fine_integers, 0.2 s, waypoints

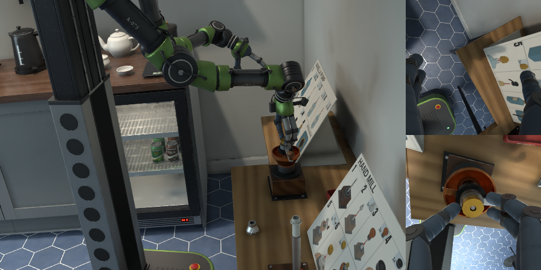R 563 23 195, 5 -10 -99, 50 -86 11, 35, tips 0 -27 145, 12 25 147, -12 26 147. L 393 571 228, 38 18 -91, 88 -37 30, 126, tips 0 75 145, 12 -74 147, -12 -74 147. Base. Camera 669 -1432 974, -23 86 -45, 97 20 -10
56342,2307,19458,29282,7809,362,3522,0,-2673,14513,1152,2542,14673,-1151,2576,14676,39331,57051,22769,24542,17223,6601,12610,0,7519,14543,1152,-7409,14653,-1152,-7409,14653,0,0,0

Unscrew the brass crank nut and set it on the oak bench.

56379,2399,19478,29352,-7816,-443,3571,0,-2698,14519,1151,2576,14681,-1152,2627,14701,39394,57053,22750,24542,17222,6622,12610,0,7519,14542,1151,-7410,14652,-1152,-7410,14652,-41,17,0
